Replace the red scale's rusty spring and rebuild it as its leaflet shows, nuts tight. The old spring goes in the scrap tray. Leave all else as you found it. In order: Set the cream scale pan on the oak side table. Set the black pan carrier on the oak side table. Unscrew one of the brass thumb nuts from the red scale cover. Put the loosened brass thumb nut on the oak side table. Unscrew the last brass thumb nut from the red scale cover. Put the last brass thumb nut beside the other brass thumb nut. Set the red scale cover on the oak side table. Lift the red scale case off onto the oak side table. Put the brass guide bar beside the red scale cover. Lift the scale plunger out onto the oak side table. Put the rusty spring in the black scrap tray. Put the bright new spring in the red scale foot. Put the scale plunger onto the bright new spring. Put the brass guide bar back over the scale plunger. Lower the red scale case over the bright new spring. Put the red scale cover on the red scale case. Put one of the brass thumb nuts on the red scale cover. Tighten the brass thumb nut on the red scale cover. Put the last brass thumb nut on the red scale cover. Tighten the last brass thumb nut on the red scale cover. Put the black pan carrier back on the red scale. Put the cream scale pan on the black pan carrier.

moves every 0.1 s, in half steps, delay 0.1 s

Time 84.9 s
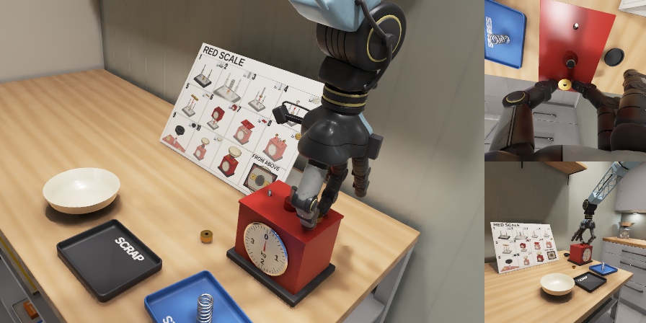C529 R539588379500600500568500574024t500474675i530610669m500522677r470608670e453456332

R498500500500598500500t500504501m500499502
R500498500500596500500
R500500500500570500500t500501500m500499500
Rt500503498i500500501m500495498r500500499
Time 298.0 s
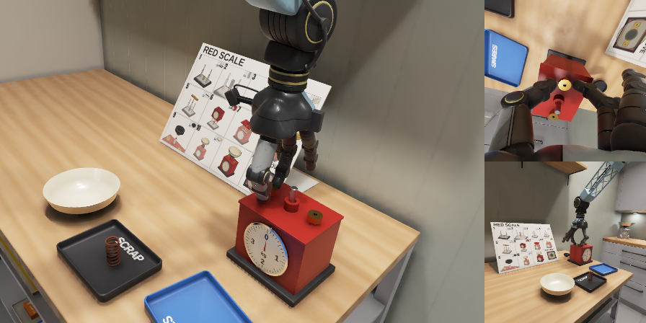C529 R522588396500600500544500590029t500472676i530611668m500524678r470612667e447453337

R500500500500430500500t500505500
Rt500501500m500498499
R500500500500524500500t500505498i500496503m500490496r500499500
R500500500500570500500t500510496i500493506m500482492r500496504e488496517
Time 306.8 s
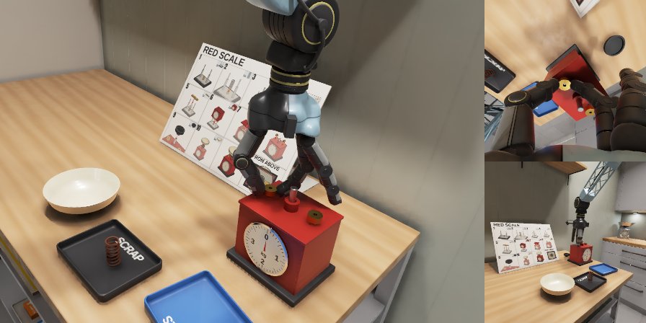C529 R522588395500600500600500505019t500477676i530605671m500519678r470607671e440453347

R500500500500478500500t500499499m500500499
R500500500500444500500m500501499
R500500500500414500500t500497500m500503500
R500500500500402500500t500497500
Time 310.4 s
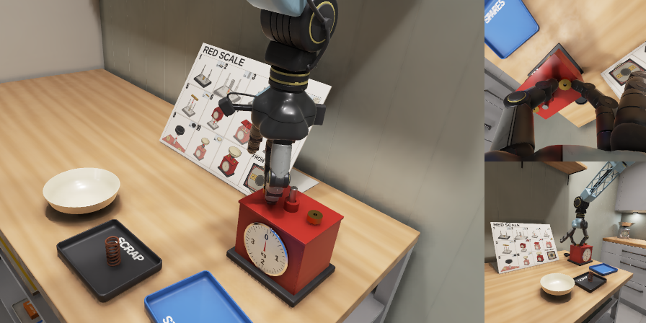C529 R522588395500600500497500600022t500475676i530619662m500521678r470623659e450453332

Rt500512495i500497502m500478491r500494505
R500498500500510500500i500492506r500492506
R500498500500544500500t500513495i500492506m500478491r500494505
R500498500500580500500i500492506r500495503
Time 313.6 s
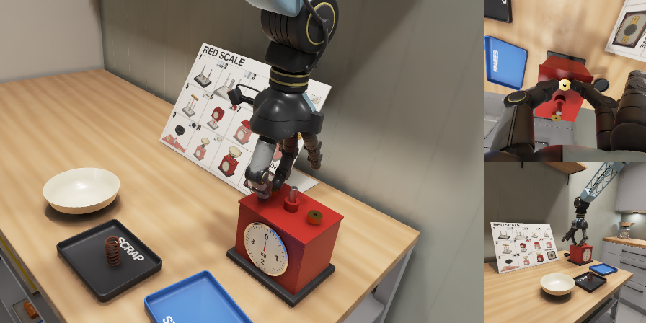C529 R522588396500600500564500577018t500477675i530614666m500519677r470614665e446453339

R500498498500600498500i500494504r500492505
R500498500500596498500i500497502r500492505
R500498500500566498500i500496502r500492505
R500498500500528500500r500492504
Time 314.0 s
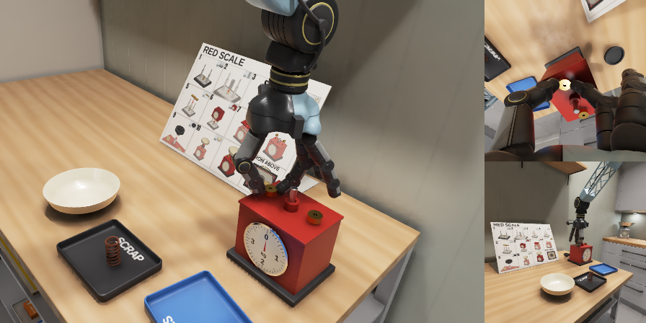C529 R522588395500600500599500517018t500477675i530607670m500519677r470605671e441453346

R500498500500506500500
Ri500496502
R500498500i500495502r500497501
Rt500510496i500496502m500484493
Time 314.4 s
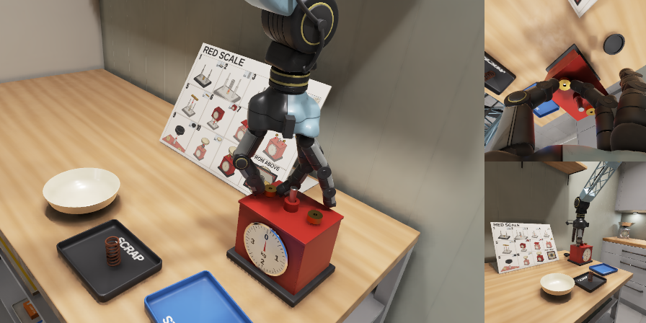C529 R522588395500600500600500504018t500477675i530603673m500518677r470597675e440453347

R500496500t500504499i500501500m500493498r500499500
R500494500500498500500t500499500i500504498m500501500r500502499
hold
R500496500500496500500t500499500
R500500500500468500500m500501500
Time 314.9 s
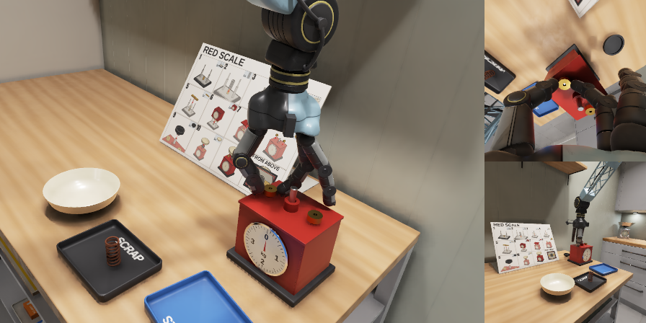C529 R522588395500600500600500505021t500475676i530603673m500520678r470597675e440452347

R500500500500430500500t500498500m500502500
R500500500500408500500t500497500
R500500500500402500500
R498500500500402502500t500499500i500503499m500502500r500503499
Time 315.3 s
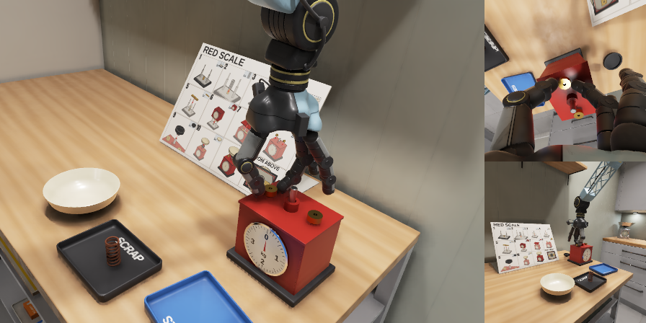C529 R522587395500600500590500544024t500474676i530604672m500522678r470597675e442452343

R498500500500404502500t500501500i500521485m500499500r500527482
R500500500500434500500t500505500m500496500r500527482
R500500500t500508500
Rt500505500m500496500
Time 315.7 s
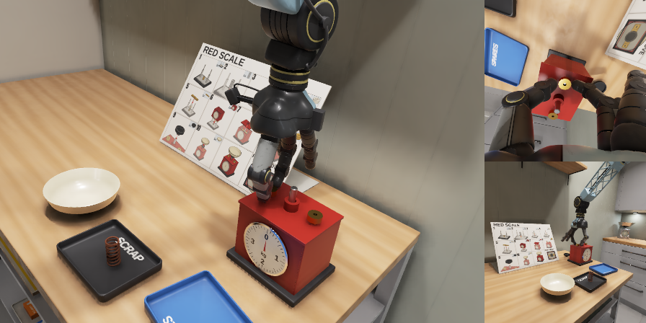C529 R522588396500600500547500588024t500474676i530619662m500521678r470617663e446453337

R500500500500504500500t500501499m500497499
R500500500500516500500t500510496i500498502m500481493r500496503
R500500500500532500500t500520491i500494505m500468484r500493506
R500500500500540500500t500525489i500491508m500462480r500493506e497500506
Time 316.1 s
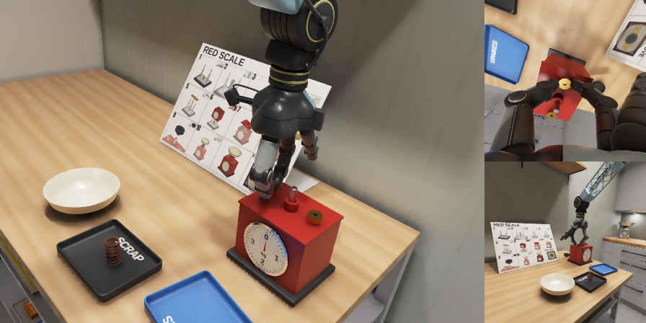C529 R522588396500600500549500587019t500477676i530624658m500519678r470624658e446453337

R498500500500542500500i500491507r500492506
R500498500500542500500t500525489i500492506m500463480r500492506
R500498500500542500500i500492506r500492506
R500500500500542500500i500492505r500492505
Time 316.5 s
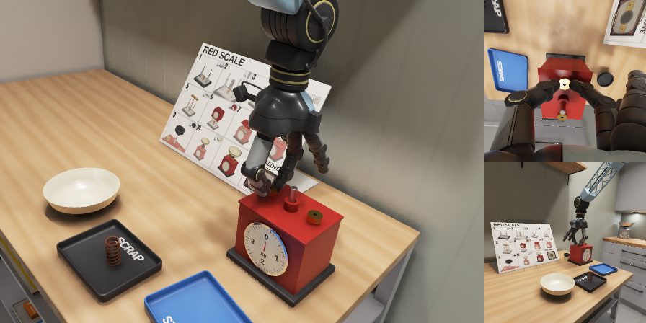C529 R522588395500600500572500570016t500478675i530614666m500517677r470614665e445453339

R500500498500542500500i500493505r500492505
R500500500500542500500i500497502r500492505
R500500500500542498500i500496502r500492505
R500500500500542498500i500501499
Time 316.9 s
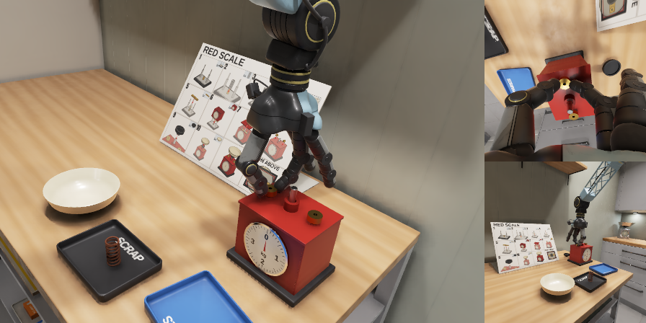C529 R522587395499600500589501546015t500479675i530607671m500517677r470605671e443452342

R500502500500542500500
R496512498500542502500t500515493m500471484r500499500
R496512496500542500500
R496510498498530500500t500516492m500470483
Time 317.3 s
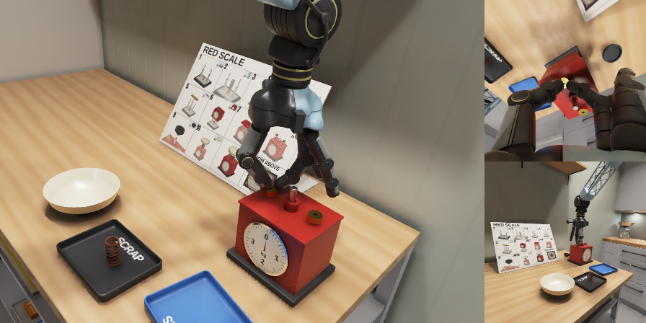C529 R522586396500600500598500518003t500486672i530603674m500512675r470599675e441452345

Rr500498501
hold
hold
R500500500500500500500
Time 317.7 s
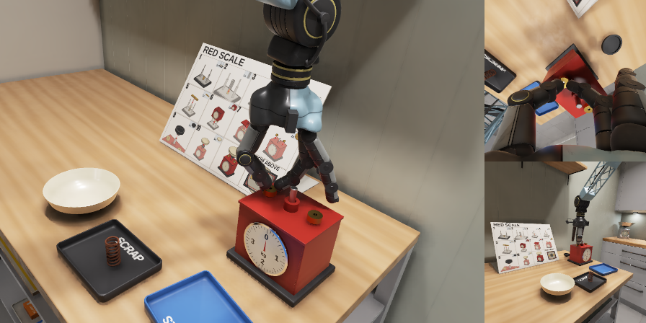C529 R522586395500600500600500505003t500486672i530603673m500512675r470598675e440452347

hold
hold
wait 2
R500498500t500515493i500504498m500472484r500500499
R500496500500500500500t500506497i500509494m500485492r500510494
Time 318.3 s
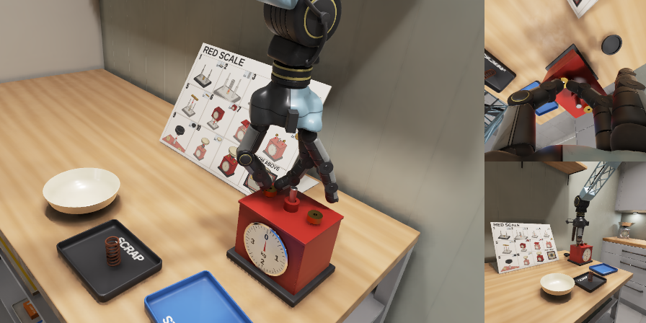C529 R522586395500600500600500505003t500485673i530603673m500512675r470597676e440452346

Rt500492502i500516488m500505500r500521487
Rt500486503i500512491m500515502r500521486
Rt500484503i500510493m500518503r500516489
Rt500487503i500509492m500514503r500511491
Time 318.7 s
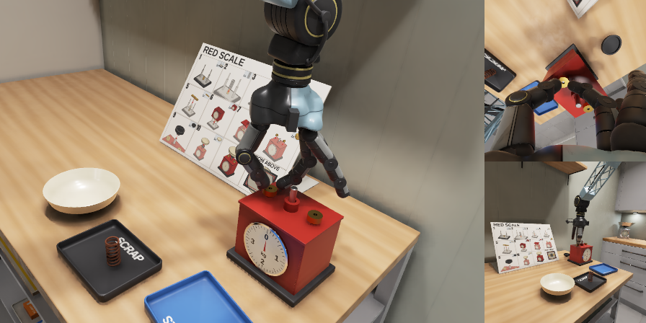C529 R522586395500600500600500505017t500478674i530617664m500518676r470616664e440452346

Rt500495501m500505501
R500496500t500498500i500504496m500502500
R502476502t500496500i500503497m500504500
R511458505t500492500i500503497m500508500
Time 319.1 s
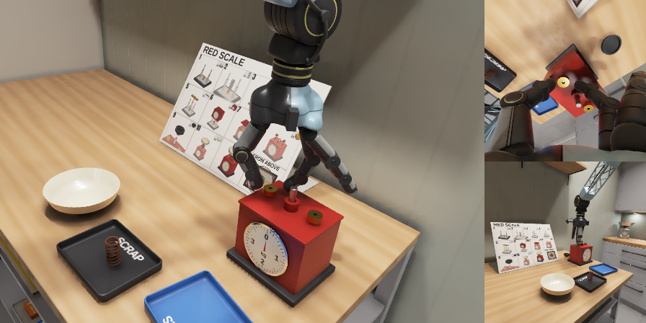C529 R522585396500600500600500505034t500470676i530620661m500528678r470624657e440452346

R530462517t500489500m500510500
R553486529500502500500t500488500i500503497m500511500
R577510542500504498500t500490500i500506494m500509500
R589524549500504498500m500506500
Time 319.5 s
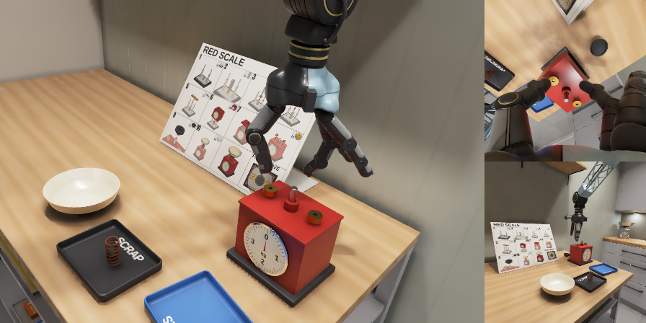C529 R530579400500600500600500504056t500459676i530618663m500539678r470624657e441454347

R587528549i500507494
R577534542500502498500
R555548531502502496500i500503497
R536564520502502496500i500503497
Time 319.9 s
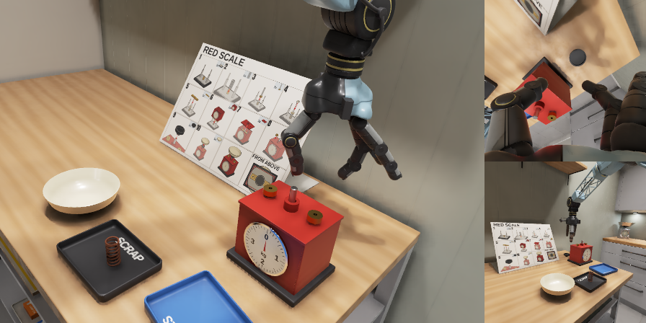C529 R548587410501600499600499502065t500455676i530623659m500543678r470625657e455473356

R530586517
R530600515502502498500i500503497
R526594513i500505496
R521572510
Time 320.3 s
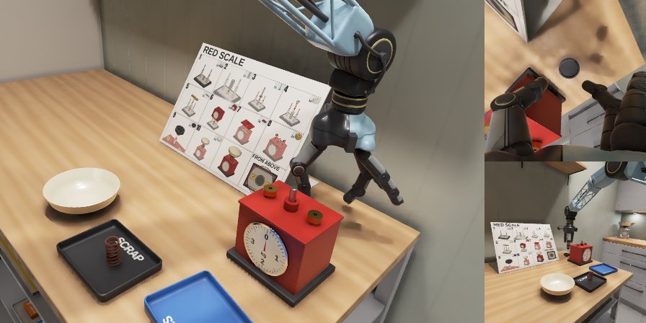C529 R553603413502600500600498501065t500454676i530621661m500543678r470625657e460484359

R513540507
Ri500501499
hold
hold
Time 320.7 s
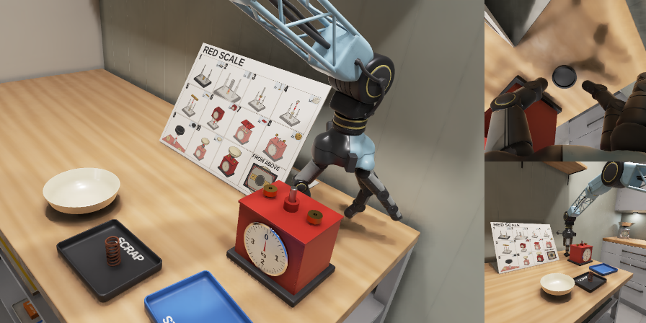C529 R556611414502600500600498501065t500454676i530625657m500543678r470625657e464492361

hold
R500518500
R500534500
R500540500
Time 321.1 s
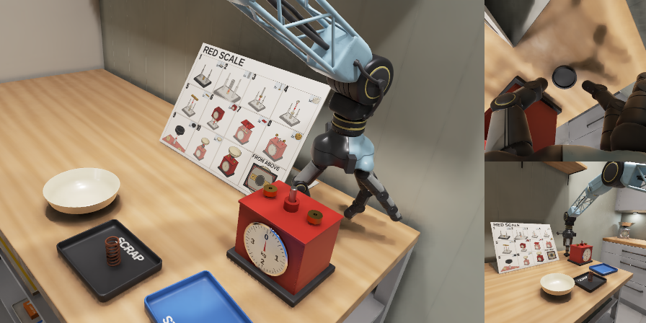C529 R555613414502600500600498501065t500454676i530625657m500543678r470625657e464492361

R500530500t500502500m500498500
R498522498t500505500m500495500
R500518498t500509500m500492500
R500510500t500511500m500489500
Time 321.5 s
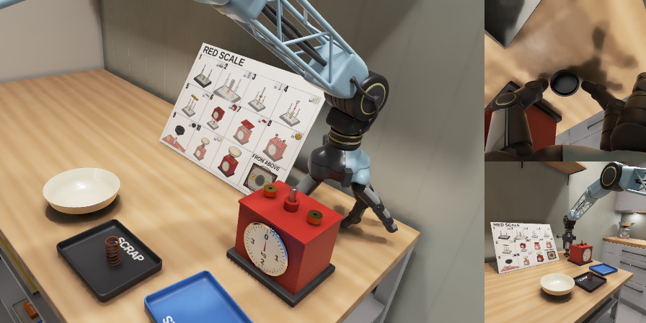C529 R555619414502600500600498501060t500457676i530625657m500540678r470625657e465496362

Rt500503500i500499501m500496500r500499501
Rt500505499i500496503m500492498r500496504
Rt500507498i500493506m500486496r500493506
Rt500509497i500493506m500485496r500493506
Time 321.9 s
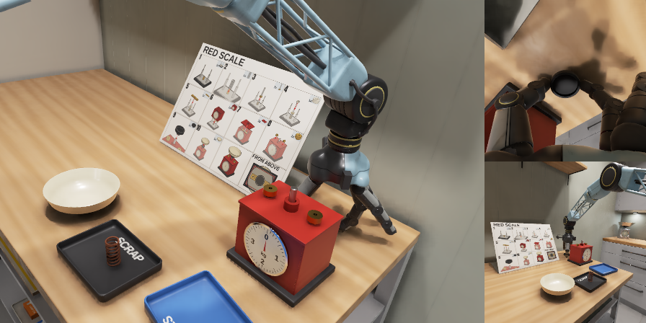C529 R555620414502600500600498501052t500461676i530622659m500536678r470623658e465496362

Rt500511498i500492506m500484497r500492506
R500496500t500511498i500492506m500485497r500492506
R500482500i500492506r500492506
R500460498500498500500i500492505r500492505
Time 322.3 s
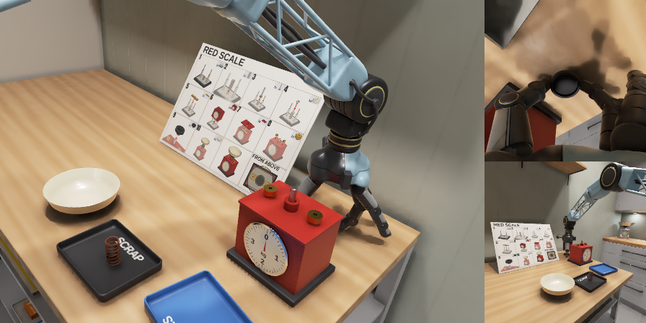C529 R555619414502600500600498501050t500462676i530613666m500536678r470613666e465496362

R495432494500494500500t500510498i500492505r500492505
R489410491500492500500i500493504r500492505
R484398486500488500500i500493504r500492505
R480396482498484500500i500494503r500493504
